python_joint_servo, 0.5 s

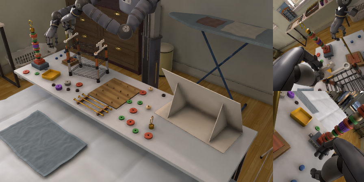R joints 35 42 -40 77 64 -52 -18, 607 -288 116, 0 0 -100, 85 53 0, 31, tips 15 24 124, 23 70 125, 6 69 125, -10 40 66, -21 39 60. L joints 56 19 -47 96 55 -79 2, 565 -3 321, 3 -5 -100, -59 80 -6, 1, tips 14 -39 124, 24 -54 126, 6 -55 126, -10 -42 56, -22 -42 51. Torso joints 815. Base. Camera 1143 1618 982, -47 -68 -57, -83 56 0
right.servo_j([0.618, 0.739, -0.699, 1.341, 1.113, -0.901, -0.319])
right.gripper.move(0.031)
right.move_thumb(0.015, 0.024, 0.124)
right.move_index(0.023, 0.070, 0.125)
right.move_middle(0.006, 0.069, 0.125)
right.move_ring(-0.010, 0.040, 0.066)
right.move_little(-0.021, 0.039, 0.060)
left.servo_j([0.971, 0.332, -0.817, 1.681, 0.966, -1.372, 0.036])
left.gripper.move(0.001)
left.move_thumb(0.014, -0.039, 0.124)
left.move_index(0.024, -0.054, 0.126)
left.move_middle(0.006, -0.055, 0.126)
left.move_ring(-0.010, -0.042, 0.056)
left.move_little(-0.022, -0.042, 0.051)
torso.move(0.815)
base.move(0.000, 0.000, 0.000)

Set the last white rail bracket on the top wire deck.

right.servo_j([0.618, 0.739, -0.698, 1.340, 1.115, -0.900, -0.322])
right.move_thumb(0.015, 0.023, 0.124)
right.move_middle(0.006, 0.070, 0.125)
right.move_little(-0.021, 0.039, 0.059)
left.servo_j([0.932, 0.297, -0.858, 1.649, 0.951, -1.312, -0.027])
left.gripper.move(0.000)
left.move_thumb(0.017, -0.053, 0.119)
left.move_index(0.022, -0.046, 0.124)
left.move_middle(0.006, -0.049, 0.123)
left.move_ring(-0.011, -0.042, 0.056)
left.move_little(-0.021, -0.042, 0.051)
base.move(0.000, 0.000, -0.001)
